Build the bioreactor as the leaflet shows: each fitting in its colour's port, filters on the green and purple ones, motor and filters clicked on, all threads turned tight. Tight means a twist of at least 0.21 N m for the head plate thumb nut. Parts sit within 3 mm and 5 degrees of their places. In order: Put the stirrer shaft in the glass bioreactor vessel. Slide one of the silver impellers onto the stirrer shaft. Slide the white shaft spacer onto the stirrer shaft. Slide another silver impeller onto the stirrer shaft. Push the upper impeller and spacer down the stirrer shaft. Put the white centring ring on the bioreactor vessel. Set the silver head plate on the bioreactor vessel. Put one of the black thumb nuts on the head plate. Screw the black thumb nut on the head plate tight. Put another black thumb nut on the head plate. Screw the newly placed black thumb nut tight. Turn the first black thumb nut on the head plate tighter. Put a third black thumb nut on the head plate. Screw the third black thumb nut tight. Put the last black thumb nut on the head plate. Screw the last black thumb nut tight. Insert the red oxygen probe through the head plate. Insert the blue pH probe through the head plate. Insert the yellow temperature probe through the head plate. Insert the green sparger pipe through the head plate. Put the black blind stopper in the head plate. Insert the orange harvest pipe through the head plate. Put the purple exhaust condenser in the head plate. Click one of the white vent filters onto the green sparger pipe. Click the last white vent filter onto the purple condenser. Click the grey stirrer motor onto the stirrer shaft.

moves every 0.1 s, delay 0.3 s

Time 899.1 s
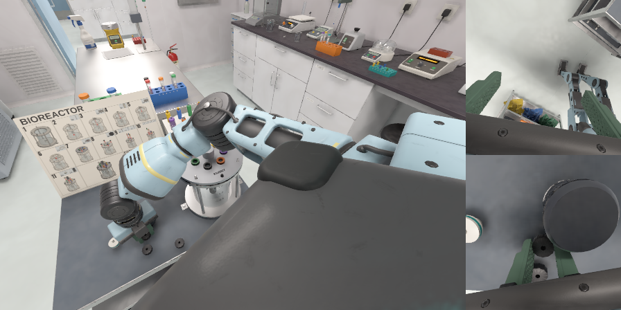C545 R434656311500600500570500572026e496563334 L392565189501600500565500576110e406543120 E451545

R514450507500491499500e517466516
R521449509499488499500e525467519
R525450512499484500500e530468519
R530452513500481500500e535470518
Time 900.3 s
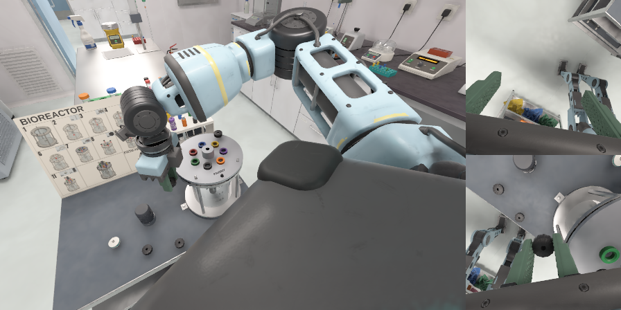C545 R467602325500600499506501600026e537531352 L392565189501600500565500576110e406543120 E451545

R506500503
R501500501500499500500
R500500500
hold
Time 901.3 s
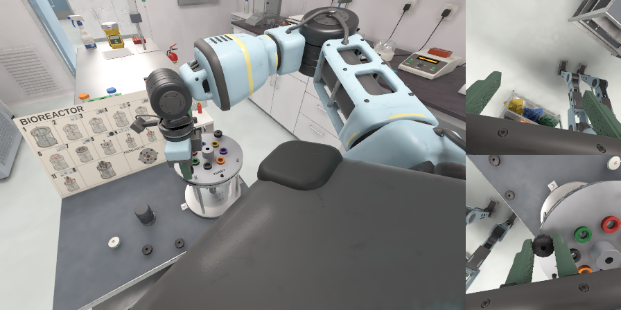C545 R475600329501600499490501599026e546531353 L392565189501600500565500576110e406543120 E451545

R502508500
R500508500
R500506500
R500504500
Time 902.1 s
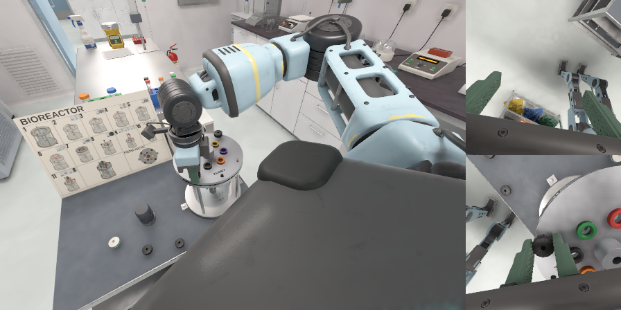C545 R478604329501600499490501599026e549534354 L392565189501600500565500576110e406543120 E451545

R500501501500546500500
R500501501500540500500
R500501501500526500500e498497499
R500501501500513500500
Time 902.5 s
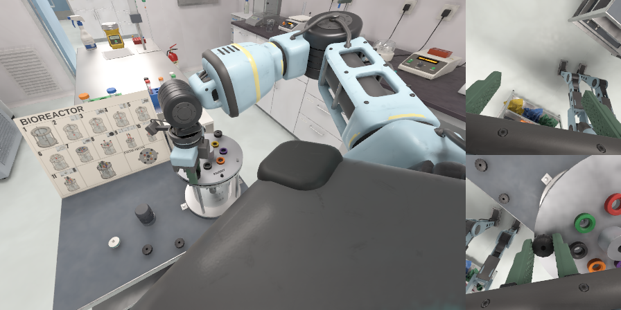C545 R478605329500600499518501598026e548533354 L392565189501600500565500576110e406543120 E451545

hold
hold
R500501501500500500510
hold
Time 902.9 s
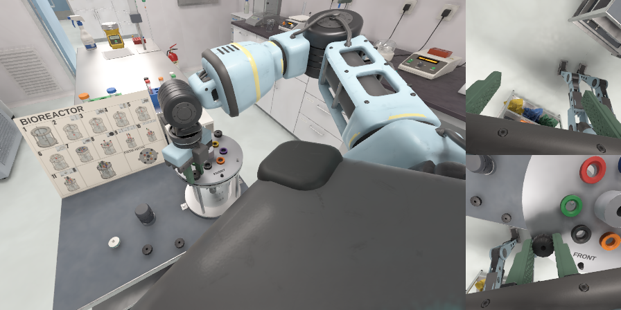C545 R478605329500600499557500582026e548532354 L392565189501600500565500576110e406543120 E451545

hold
hold
R500498499
R500492500
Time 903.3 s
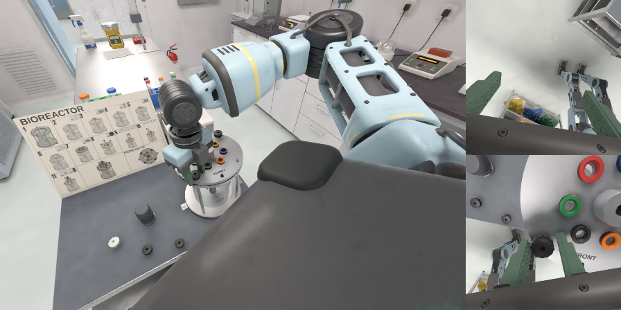C545 R478605329500600499558500582036e548532353 L392565189501600500565500576110e406543120 E451545

R500486501500500501500
R500489505499500508500
R501497508497500515500
R502504507498500512500
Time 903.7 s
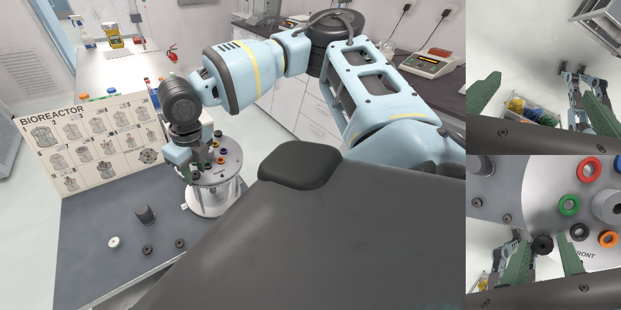C545 R478601329500600499558501582036e549531353 L392565189501600500565500576110e406543120 E451545

R500507503
R494505504
R490505509
R495505514
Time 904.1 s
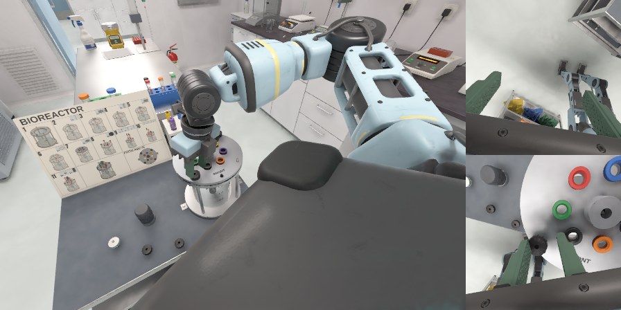C545 R478602332485599497557511582036e559535353 L392565189500600500565500576110e405543120 E451545

R504505515
R511505510
R515505502501500499500
R513505493
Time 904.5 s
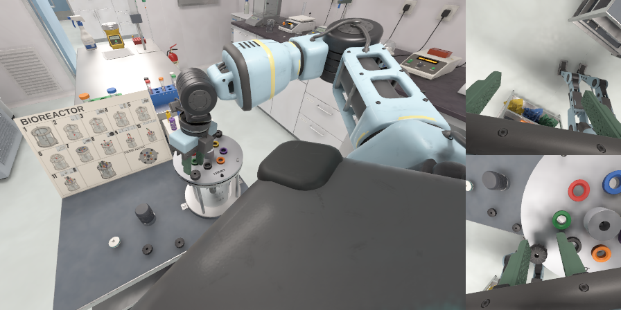C545 R477602335484599496556512582037e559535354 L392566189501600500565500576110e406543121 E451545

R507505487e500498500
R498505486e490495501
R490505490e484496502
R487505499e484499502
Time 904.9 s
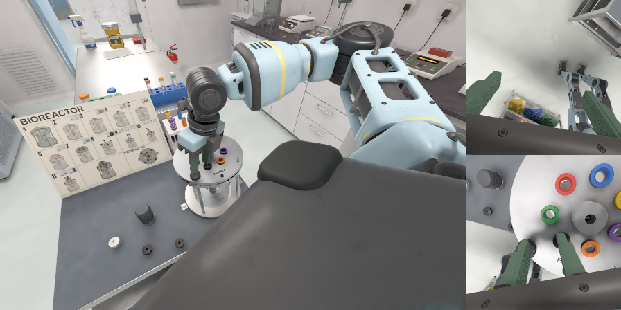C545 R481602335484599497557512582036e563537353 L392565189501600500565500576110e406543120 E451545

R487505507e486498501
R495505514
R503505516
R511505510
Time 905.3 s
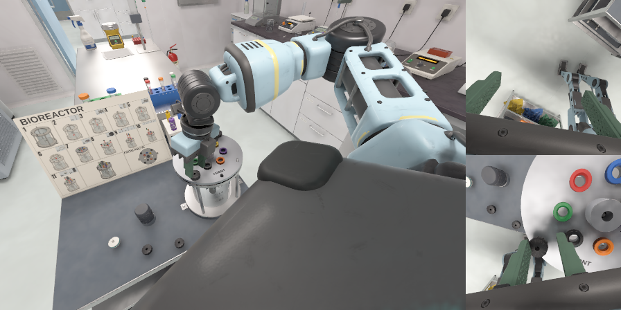C545 R477602333485599496556512582036e558535354 L392565189501600500565500576110e406543121 E451545

R515505502
R513505493
R507505487
R498505486
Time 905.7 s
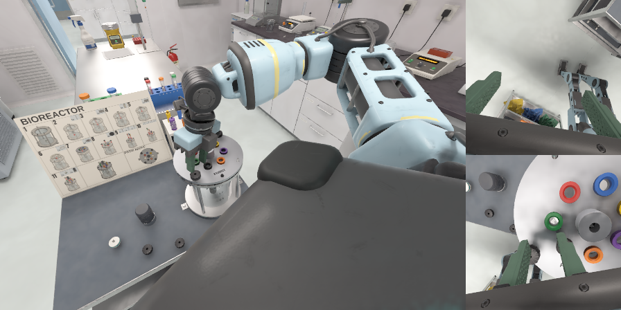C545 R479602337484599496556512582037e561535353 L392566189501600500565500576110e406543120 E451545

R490505490
R486505499
R487505508
R495505514
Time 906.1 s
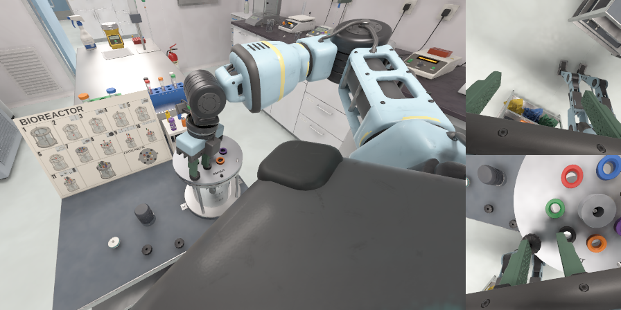C545 R480602332484599497557512582036e562536353 L392565189501600500565500576110e405543120 E451545

R504505515
R511505510
R515505502
R513505493
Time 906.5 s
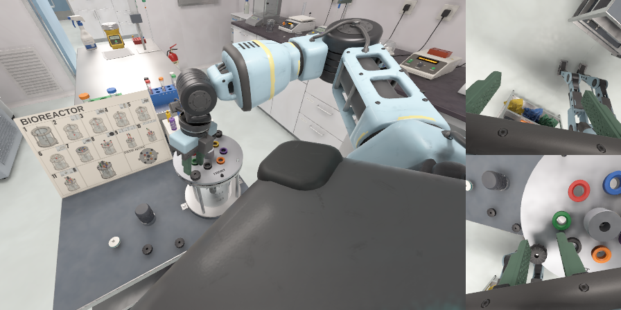C545 R476602335484599496556512582037e558535354 L392566189501600500565500576110e406543121 E451545

R507505487e501497500
R498505486
R490505490
R486505499
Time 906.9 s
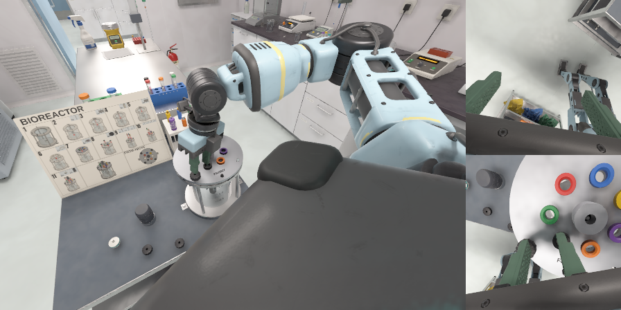C545 R481602335484599497557512582036e563537353 L392565189501600500565500576110e406543120 E451545

R487505507
R495505514
R503505515
R511505510
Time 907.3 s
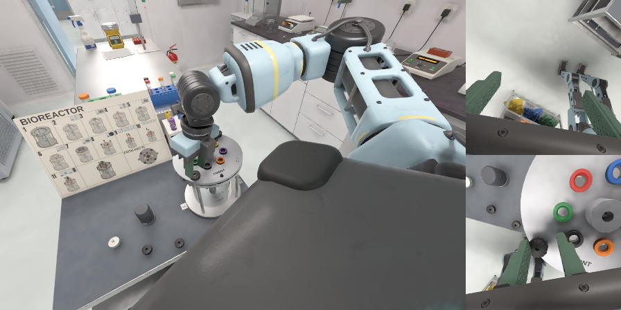C545 R477602333485599496556512582036e559535354 L392565189501600500565500576110e406543121 E451545

R515505503
R513505494
R507505487
R498505486
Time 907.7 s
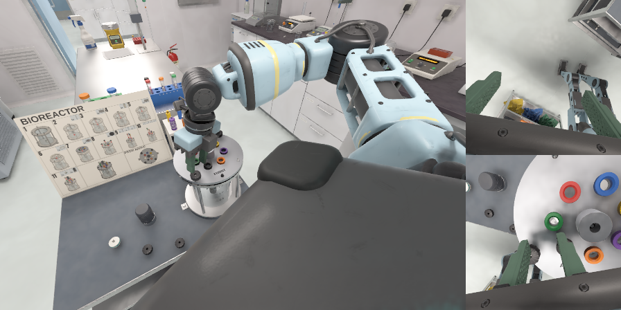C545 R479602337484599496556512582037e561536353 L392565189501600500565500576110e406543120 E451545

R490505490e484496502
R486505499e484495502
R487505508e487497501
R495505514
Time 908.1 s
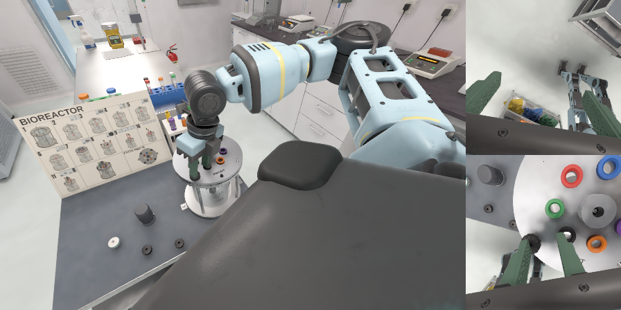C545 R480602332484599497557512582036e562536353 L392565189500600500565500576110e405543120 E451545

R503505515
R511505510
R515505502
R513505493
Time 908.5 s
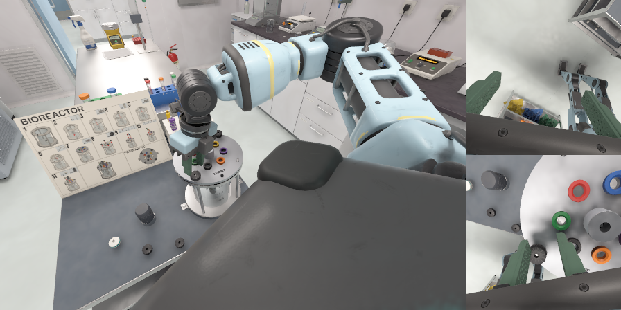C545 R476602335485599496556512582037e558535354 L392565189501600500565500576110e406543121 E451545

R507505487
R498505486
R490505490
R486505499
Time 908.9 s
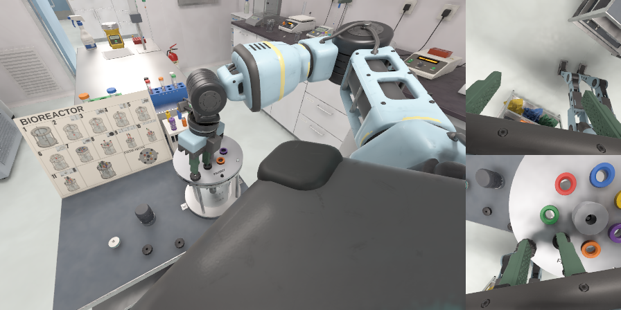C545 R481602334484599497557512581036e563536353 L392565189501600500565500576110e406543120 E451545

R486505507
R491505507
hold
hold
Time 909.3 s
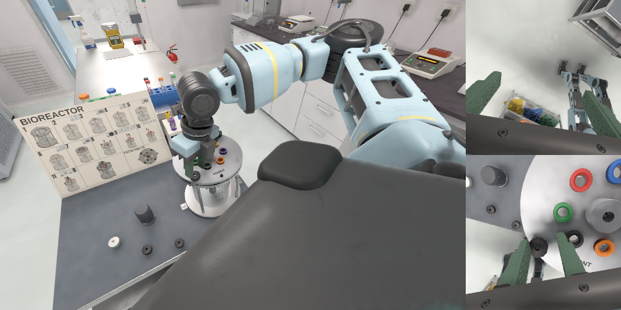C545 R477602333485599496556512582036e559536354 L392565189501600500565500576110e406543121 E451545

hold
R502504508
R506504513
R512505510
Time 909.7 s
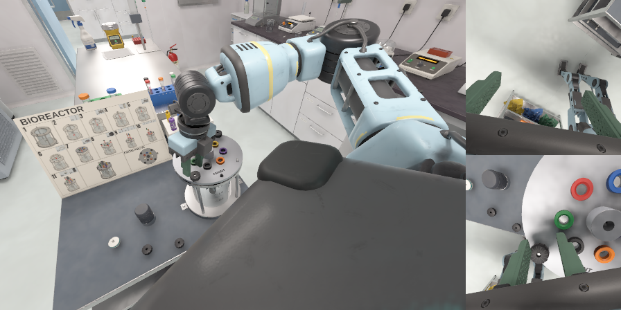C545 R476603334485599496556512582036e557536354 L392565189500600500565500576110e406543121 E451545

R515504503e512499498
R512500500
R506496497501500497500
R496494485502500491500
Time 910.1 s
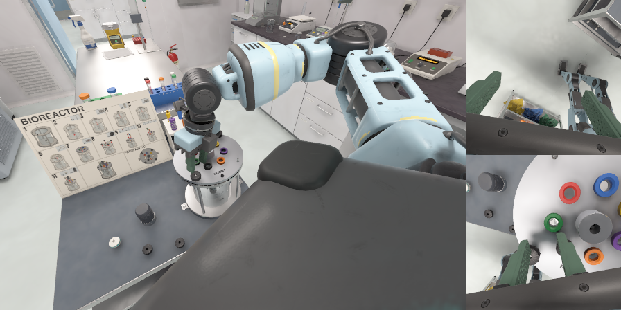C545 R479602337484599496556512582037e561537354 L392565189501600500565500576110e406543120 E451545

R489496475503500485500
R490503481502500488500
R496509493
R502511500
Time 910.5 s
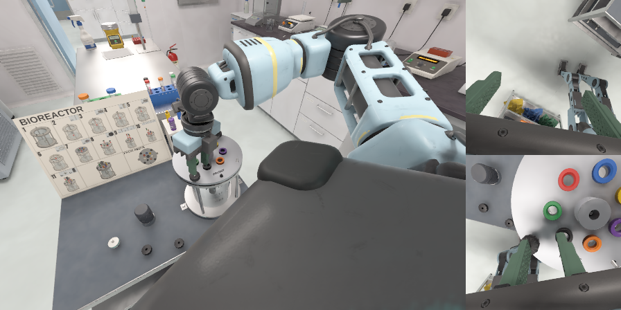C545 R479601332493600498557505582036e558534353 L392565189500600500565500576110e405543120 E451545

R502510501500500500477
R500506500
hold
hold
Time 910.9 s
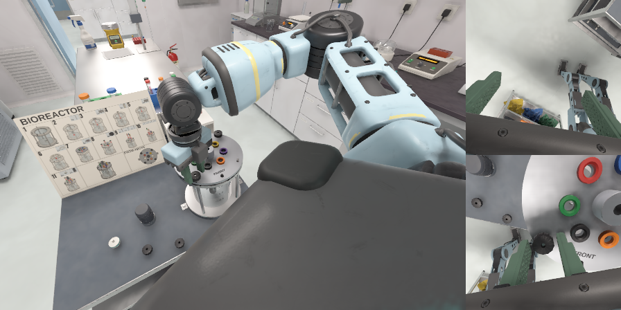C545 R478604329500600499558500582036e548533353 L392565189500600500565500576110e406543120 E451545

R500502501500501500500
R500502501500508500500
R500502501500518500500e498497499
R500502501500533500500
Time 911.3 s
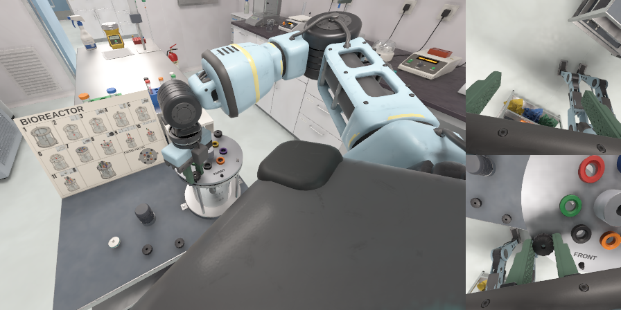C545 R478605329501600500558500582026e548533354 L392565189501600500565500576110e406543120 E451545

R500502501500546500500
R500502501500552500500e500499500
R500502501500554500500
R500502501500554500500e499495499
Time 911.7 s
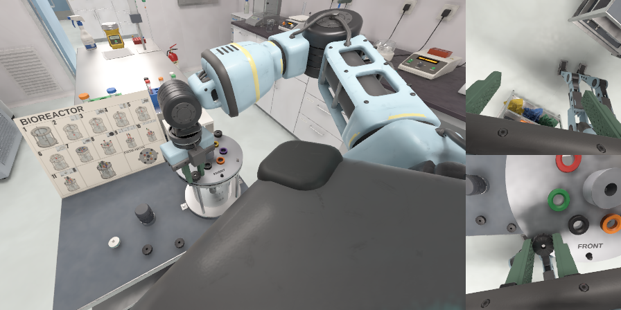C545 R478605329501600500587499548026e548532354 L392565189501600500565500576110e406543120 E451545

R500502500499553501500
R499502500500542501500
R499501501500528500500
R499501501500515500500
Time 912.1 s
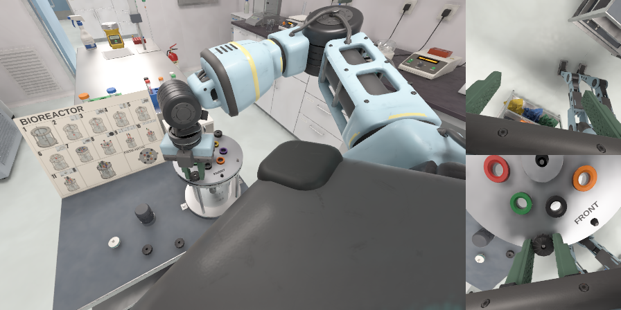C545 R478605329501600500599499483027e547531353 L392565189500600500565500576110e406543120 E451545

hold
hold
R499501500500509501500
R499501500500517501500
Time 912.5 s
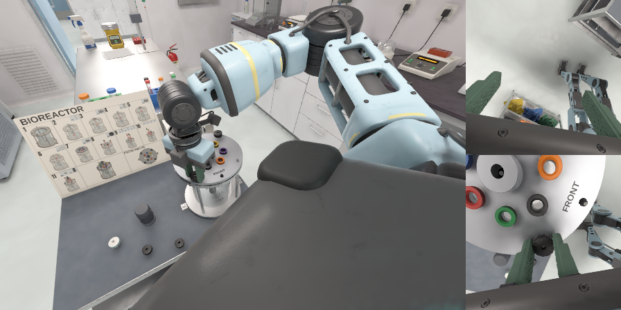C545 R478605329501600500587499451026e547531353 L392565189501600500565500576110e406543120 E451545

R499501501500516500500e498496499
R499501501500513500500
R499501501500515500500
R499501501500518501500
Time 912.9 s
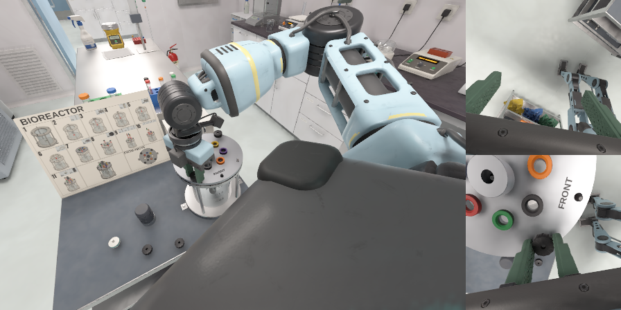C545 R478605329501600500580499440027e548531353 L392565189501600500565500576110e406543120 E451545

R499501501500513501500
R499501501500506500500
hold
hold
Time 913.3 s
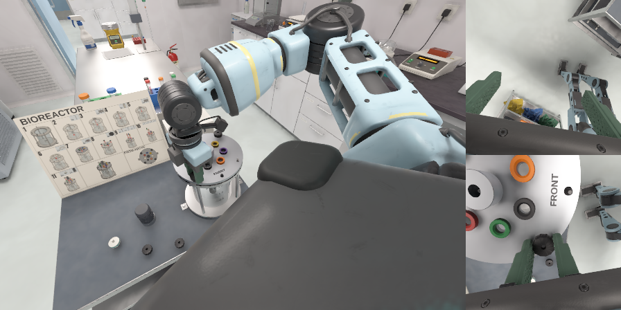C545 R478605329501600500567499425027e547530353 L392565189501600500565500576110e406543120 E451545

R499501501500501501512
hold
R500500500500501500500
hold
